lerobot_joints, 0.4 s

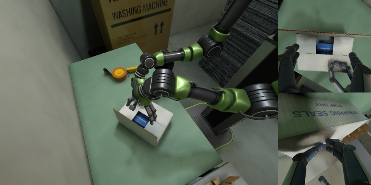R joints 8 6 87 26 -57 -136, 596 -145 922, 19 77 -61, -78 49 39, 4, tips 0 -10 145, 12 11 147, -12 10 146. L joints -28 26 82 11 -69 145, 632 -59 1005, 17 13 -98, 54 -84 -2, 126, tips 0 75 145, 12 -73 146, -12 -75 145. Torso joints 729. Base. Camera 700 182 1553, -16 -53 -84, -93 36 -5
{"right_j1.pos": 8.3, "right_j2.pos": 6.4, "right_j3.pos": 87.0, "right_j4.pos": 26.0, "right_j5.pos": -56.5, "right_j6.pos": -136.2, "right_grip.pos": 3, "right_thumb_x.pos": 0.0, "right_thumb_y.pos": -10.4, "right_thumb_z.pos": 144.9, "right_index_x.pos": 11.5, "right_index_y.pos": 10.7, "right_index_z.pos": 146.7, "right_middle_x.pos": -11.5, "right_middle_y.pos": 9.9, "right_middle_z.pos": 146.2, "left_j1.pos": -27.6, "left_j2.pos": 26.3, "left_j3.pos": 82.2, "left_j4.pos": 10.7, "left_j5.pos": -69.3, "left_j6.pos": 145.3, "left_grip.pos": 100, "left_thumb_x.pos": 0.0, "left_thumb_y.pos": 74.8, "left_thumb_z.pos": 145.0, "left_index_x.pos": 11.5, "left_index_y.pos": -73.3, "left_index_z.pos": 146.3, "left_middle_x.pos": -11.5, "left_middle_y.pos": -75.0, "left_middle_z.pos": 145.4, "t1.pos": 729.2, "forward.pos": 0.0, "left.pos": 0.0, "turn_left.pos": 0.0}

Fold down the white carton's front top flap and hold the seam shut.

{"right_j1.pos": 8.1, "right_j2.pos": 6.5, "right_j3.pos": 86.0, "right_j4.pos": 25.5, "right_j5.pos": -56.2, "right_j6.pos": -136.3, "right_grip.pos": 14, "right_thumb_x.pos": 0.0, "right_thumb_y.pos": -25.2, "right_thumb_z.pos": 149.0, "right_index_x.pos": 11.5, "right_index_y.pos": 10.2, "right_index_z.pos": 146.2, "right_middle_x.pos": -11.5, "right_middle_y.pos": 10.2, "right_middle_z.pos": 146.3, "left_j1.pos": -15.3, "left_j2.pos": 37.0, "left_j3.pos": 68.1, "left_j4.pos": 29.2, "left_j5.pos": -77.9, "left_j6.pos": 136.6, "left_grip.pos": 95, "left_thumb_x.pos": 0.0, "left_thumb_y.pos": 71.9, "left_thumb_z.pos": 145.9, "left_index_x.pos": 11.5, "left_index_y.pos": -70.5, "left_index_z.pos": 146.5, "left_middle_x.pos": -11.5, "left_middle_y.pos": -71.0, "left_middle_z.pos": 146.7, "t1.pos": 728.6, "forward.pos": -0.1, "left.pos": 0.0, "turn_left.pos": 0.0}
